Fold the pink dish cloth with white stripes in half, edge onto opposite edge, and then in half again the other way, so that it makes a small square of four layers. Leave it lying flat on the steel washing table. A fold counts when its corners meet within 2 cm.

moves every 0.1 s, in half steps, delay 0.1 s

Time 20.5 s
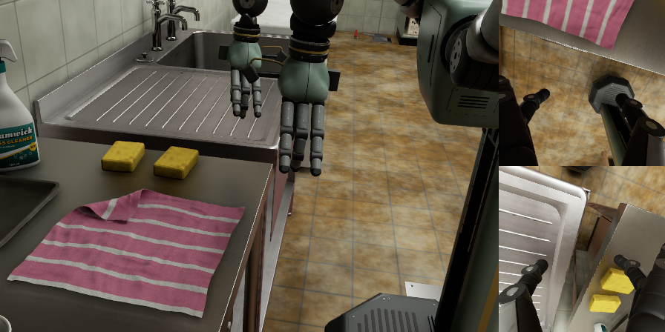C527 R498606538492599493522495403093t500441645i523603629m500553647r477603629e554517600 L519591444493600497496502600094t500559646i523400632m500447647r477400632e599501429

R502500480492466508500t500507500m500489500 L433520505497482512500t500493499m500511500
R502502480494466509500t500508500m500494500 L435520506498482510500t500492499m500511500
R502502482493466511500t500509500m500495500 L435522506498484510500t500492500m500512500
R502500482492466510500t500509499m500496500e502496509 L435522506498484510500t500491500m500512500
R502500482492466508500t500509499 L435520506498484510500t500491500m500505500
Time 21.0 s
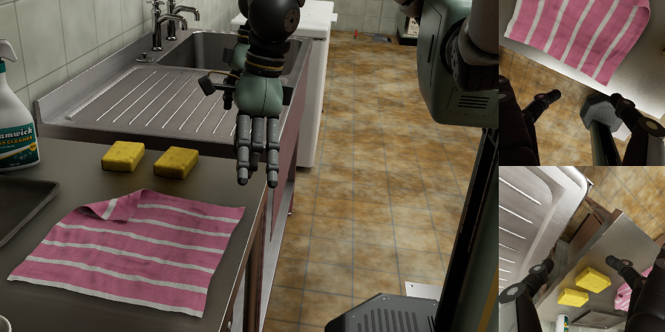C527 R498607531486597482556492417071t500452645i523603629m500541646r477603629e554516604 L498598445485599492478504597065t500548645i523400632m500466647r477400632e580503433

R504500482494466509500t500499500m500495500 L435520506498484510500t500491500m500505500e443528508
R504502480493466511500t500510500i500497502m500479497r500497502 L436522504500484510500t500491500m500502500e441534505
R502502480493466511500t500502500i500499500m500501500r500499500 L436522504500484510500t500490500e443526516
R502502482494466509500t500504500m500505500 L433520505498484510500t500498500m500504499e442528520
R502502482492466508500i500502498r500502498 L433520507498482510500t500490498i500499499m500518495r500499499e442536520
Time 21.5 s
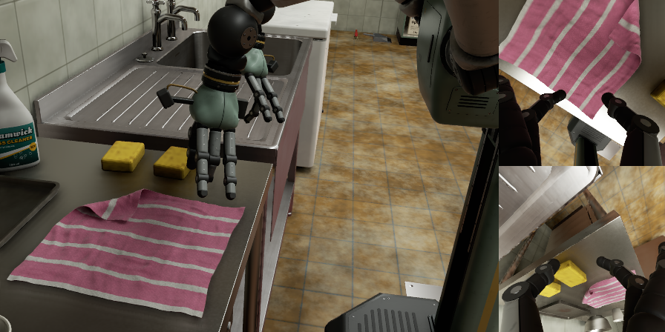C527 R498608525486595472580494440058t500459645i523601630m500534646r477601630e554516606 L479605445478597488463503593049t500537645i523400632m500470647r477400632e565510437

R500502480492466510500i500501499r500501499 L433522505497482512500t500498500i500497497m500500499r500497497e443534526
R500500480493466511500 L431522505497484512500t500498500m500497501e443538526
R502500480494466509500 L431522505498484510500t500498500m500491502r500497497e440540530
R502500480494468509500 L436524504498484510500t500498500e442536538
R502502484494472509500i500500501r500500501 L441520505498486510500r500497498
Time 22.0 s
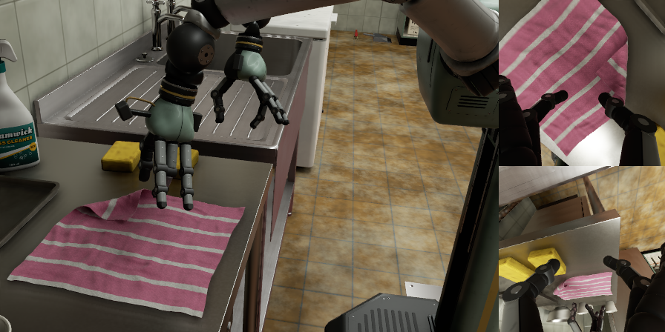C527 R498608520488592462594498467062t500459645i523602629m500539646r477602629e553517606 L461611446473595482449502586044t500533645i523401633m500472646r477402633e553518443

R503500486494478507500 L454514506498488508500
R504498491495484503500i500500501r500500501 L468508505499492506500r500496496
R503498495498490502500 L483504504499494504500
L493500503
Ri500501499r500501499
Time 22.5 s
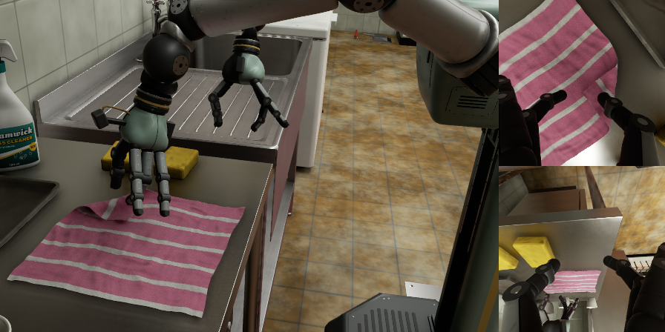C527 R498609516491590457598502483062t500459645i523601631m500539646r477601631e552519606 L451615446470593478441500581044t500532645i523401633m500471646r477398629e544523451

Ri500502498r500502498
hold
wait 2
R503498503 L506496501
R505496503 L506494501
hold
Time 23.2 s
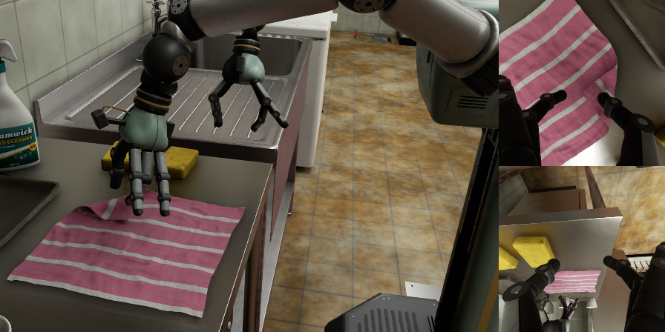C527 R498609516491590457598502483062t500459645i523601631m500539646r477601631e552519606 L451614446470593478441500581044t500532645i523401633m500470646r477398629e544523451

R503498503
hold
L503498503
L509510504
L517526508
L517542508502502500500
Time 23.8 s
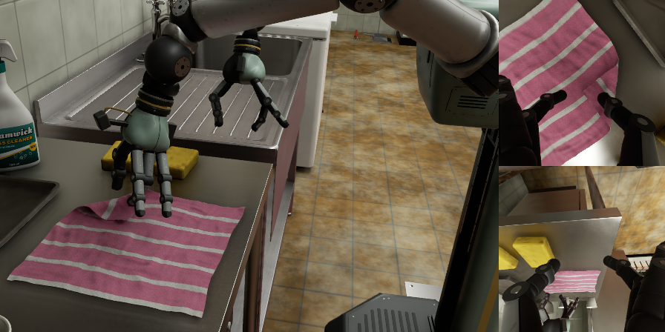C527 R498609517491590457598502483062t500459645i523601631m500539646r477601631e553519606 L453617447470593478441500581044t500532645i523401633m500470646r477398629e545524450

L511548507
L504546501
L497536497
L495520497
L500508498
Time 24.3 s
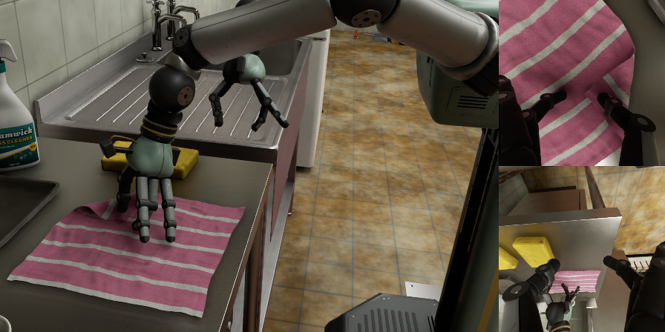C527 R498609516491590457598502483062t500459645i523601631m500539646r477601631e553519606 L452628447470593479442499581044t500532645i523401633m500470646r477398629e542529449

L502502500
L502502500
L500504500
hold
L500504500m500499501
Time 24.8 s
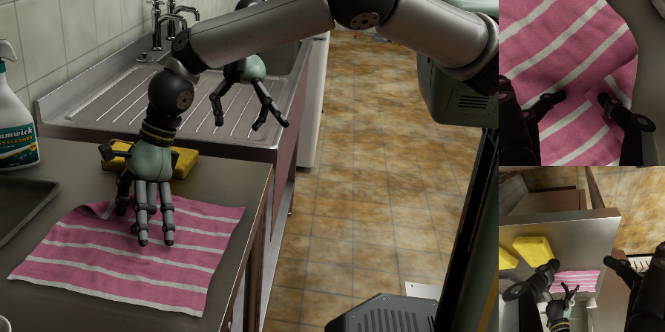C527 R498608517491590457598502483062t500459645i523601631m500539646r477601631e553519606 L452629447470593479442499581044t500532645i523401633m500471646r477398629e542529449

hold
L502504500
hold
Lm500498502
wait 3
L502506500500498500500
L515506505
L532506511500498500500m500497501
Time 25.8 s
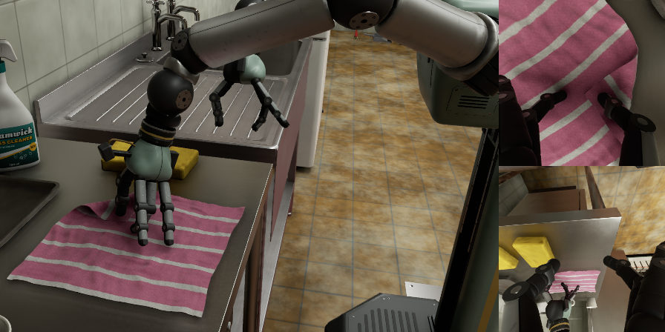C527 R498609517491590457598502483062t500459645i523601631m500539646r477601631e552519606 L452629447470593478441500581043t500532645i523401633m500471646r477398629e542529450

L551510518502496500500
L563514520502496500500m500496502
L567518521m500495502
L565522519500496498500m500493502
L556524517m500492503
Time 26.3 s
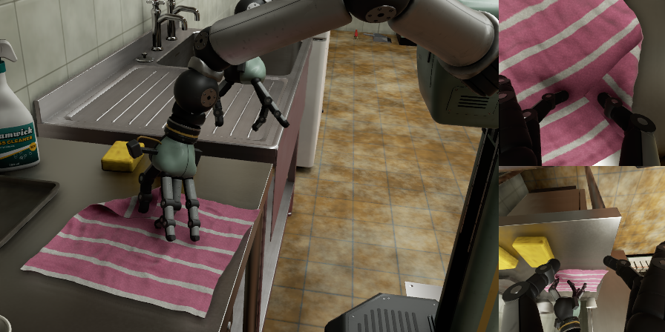C527 R498608517491590457598502483062t500459645i523601631m500539646r477601631e552519606 L465629452469592477440500580040t500532645i523401633m500474645r477398629e548525443

L542526512503498497500m500490503
L529526507
L520526502m500488503
Lm500487504
Lt500499501m500487504
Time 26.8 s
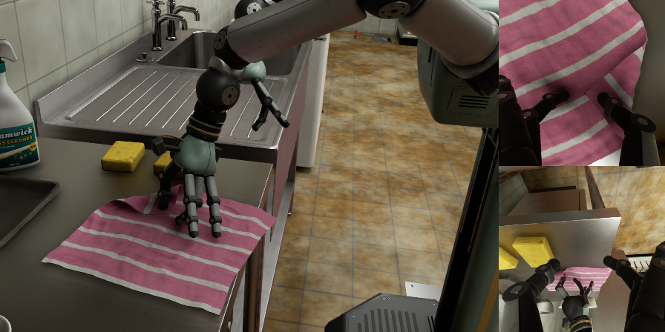C527 R498609517491590457598502483062t500459645i523601631m500539646r477601631e552519606 L471629454469592476439499579040t500532645i523401633m500474645r477398629e550524442

Lm500487504
Lm500486504
L511526496m500486504
L511524496t500502500m500484503
L510520500501498496500t500506500m500480503
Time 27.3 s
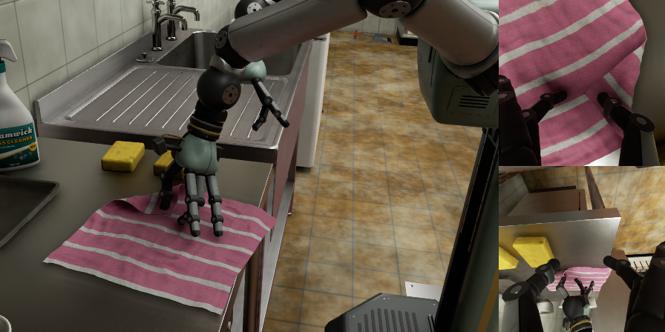C527 R498608517491590457598502483062t500459645i523601631m500539646r477601631e552519606 L471629454469592476439500579044t500532645i523401633m500471646r477398629e550524442

L507516504t500510500m500476502
L507514506t500516500m500470501
L509512504t500518499m500466498
L510510502t500513499m500464496
L506510499t500510500m500466494
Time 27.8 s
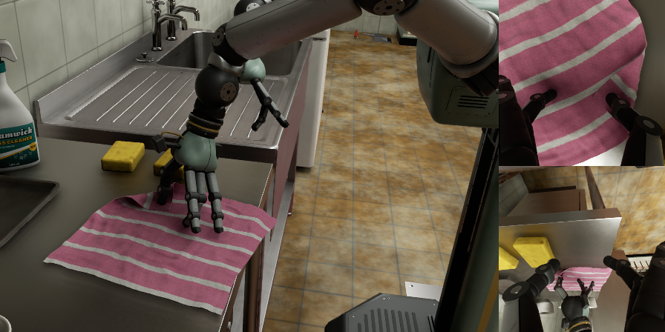C527 R498609517491590457598502483062t500459645i523601631m500539646r477601631e552519606 L472629456471592475438501579088t500549645i523401633m500443646r477398629e549523444

L502506502t500510500m500475493
L499504506t500515500m500501501
L498502508t500520499m500510504
L498502508t500518498m500511505
R502498502 L498502508t500515497m500506503
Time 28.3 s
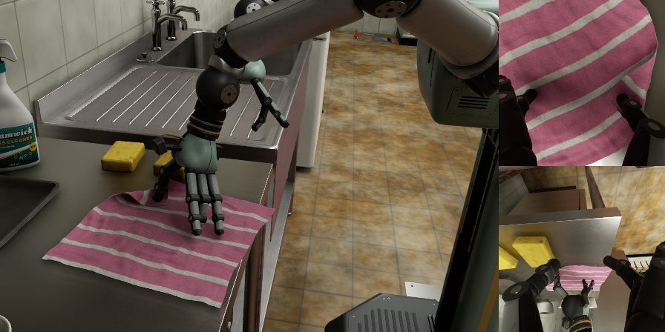C527 R498609516491590457598502482062t500459645i523601631m500539646r477601631e552519606 L471629456470593477438500578117t500564645i523401633m500429644r477398629e549523443

L498502508t500509498m500507503
L499502506t500504499m500508503
L499502506t500498501
Lt500491503i500497497m500511503r500501501
R502500502 Lt500485504i500499499m500519504r500503503
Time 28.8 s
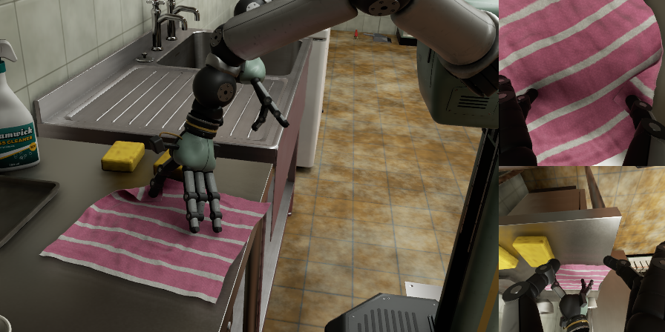C527 R498608516491590457598502483062t500459645i523601631m500539646r477601631e553519606 L470629457471593476438501578126t500573643i523401633m500429645r477398629e548523445

Lt500480504i500502502m500529504r500506505
Lt500479504i500504503m500532504r500506505
Lt500485502i500505504m500524503r500506505
Lt500491500i500506504m500516501r500506505
Lt500496499i500506504m500508500r500507505
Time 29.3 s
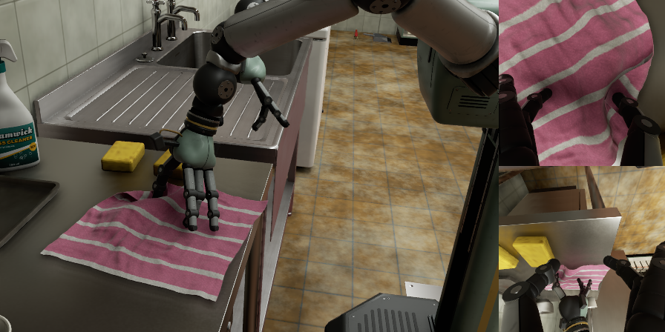C527 R498608517491590457598502483062t500459645i523601631m500539646r477601631e552519606 L470628457471593476438501578087t500553648i523407637m500449649r477405636e548523445

Lt500500498m500504499r500507504
Lt500500498i500505503m500503499r500506504
Lt500499498i500503502r500505503
Li500501500
Li500498498m500503500r500501500
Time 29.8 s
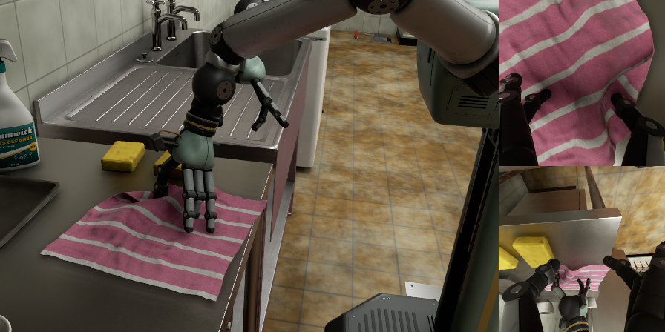C527 R498609517491590457598502483062t500459645i523601631m500539646r477601631e552519606 L470629457471593475438502578086t500552645i523413641m500448647r477411640e548523446

Li500496497r500498499
L504494501t500491500i500495496m500516499r500497498
L504474501t500480499i500498499m500532497r500499499
L504454501502498500500t500471496i500504502m500542491r500502501
L509444504502494498500t500505500i500488491m500490500r500488491
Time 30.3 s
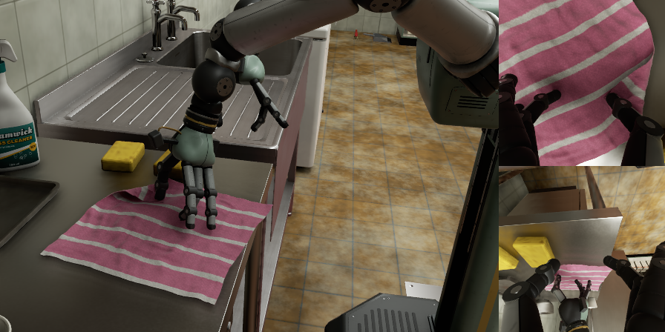C527 R498609516491590457598502483062t500459645i523601631m500539646r477601631e553519606 L470624457472593476438501578043t500536644i523410639m500476644r477410639e550520445

L509458506504492499500r500488491
L505480503
hold
hold
L503498503r500499499
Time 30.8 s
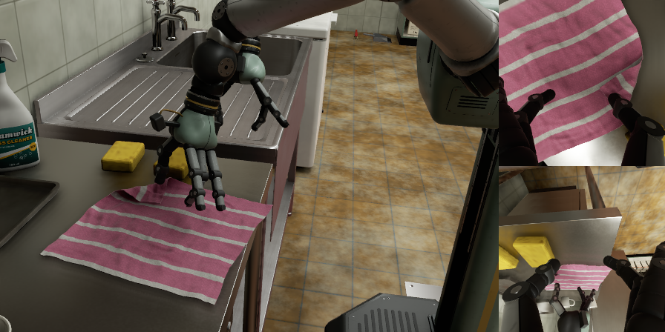C527 R498609516491590457598502483062t500459645i523601631m500539646r477601631e552519606 L471619458473594477435500576078t500549645i523398629m500453646r477398630e551518445

L507494504502494498500
R503496503 L511492505505488497500
L513490507507482495500e491510502
L517488508508476494500e491512502
L521488507510472492500
